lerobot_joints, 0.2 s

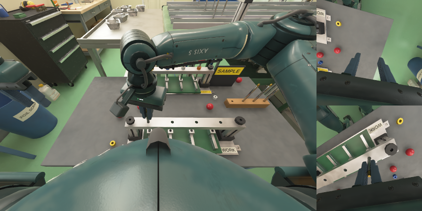R joints 100 9 -88 113 -80 89 -61, 302 37 177, 0 0 -100, 27 96 0, 9. L joints 92 87 -69 125 104 -109 40, 311 371 232, 0 0 -100, 0 100 0, 45. Torso joints 356. Base. Head 0 52. Camera 105 0 477, 62 0 -78, 0 -100 0
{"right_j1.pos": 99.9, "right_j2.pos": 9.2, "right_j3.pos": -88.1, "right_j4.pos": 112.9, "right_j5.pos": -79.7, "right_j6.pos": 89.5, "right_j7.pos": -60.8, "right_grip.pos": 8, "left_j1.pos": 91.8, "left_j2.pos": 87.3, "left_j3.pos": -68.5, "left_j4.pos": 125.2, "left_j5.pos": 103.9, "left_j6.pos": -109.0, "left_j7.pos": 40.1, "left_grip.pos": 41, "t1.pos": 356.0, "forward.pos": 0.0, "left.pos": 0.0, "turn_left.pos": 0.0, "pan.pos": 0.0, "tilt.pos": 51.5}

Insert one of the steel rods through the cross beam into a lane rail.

{"right_j1.pos": 98.7, "right_j2.pos": 9.1, "right_j3.pos": -89.4, "right_j4.pos": 113.2, "right_j5.pos": -81.3, "right_j6.pos": 88.5, "right_j7.pos": -60.6, "right_grip.pos": 0, "left_j1.pos": 91.8, "left_j2.pos": 87.3, "left_j3.pos": -68.5, "left_j4.pos": 125.2, "left_j5.pos": 103.8, "left_j6.pos": -109.0, "left_j7.pos": 40.1, "left_grip.pos": 41, "t1.pos": 356.0, "forward.pos": -0.1, "left.pos": -0.1, "turn_left.pos": 0.0, "pan.pos": 0.0, "tilt.pos": 51.5}
